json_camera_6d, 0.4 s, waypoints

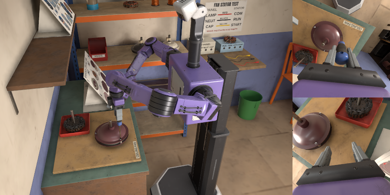R -207 67 1548, -47 88 -4, -74 -36 57, 66. L -141 91 1265, 0 84 55, 35 51 -78, 33. Base. Camera 988, -1 -84 -55
{"right": {"position": [-0.207, 0.067, 1.548], "rotation": [-0.490, -0.298, -0.819, -0.737, -0.360, 0.572], "gripper": 0.066}, "left": {"position": [-0.141, 0.091, 1.265], "rotation": [0.938, -0.188, 0.291, 0.347, 0.515, -0.784], "gripper": 0.033}, "base": [0.000, 0.000, 0.000]}

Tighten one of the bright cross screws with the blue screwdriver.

{"right": {"position": [-0.208, 0.067, 1.548], "rotation": [-0.490, -0.298, -0.819, -0.737, -0.360, 0.572], "gripper": 0.066}, "left": {"position": [-0.141, 0.086, 1.262], "rotation": [0.580, -0.448, 0.680, 0.814, 0.310, -0.491], "gripper": 0.000}, "base": [0.000, 0.000, 0.000]}
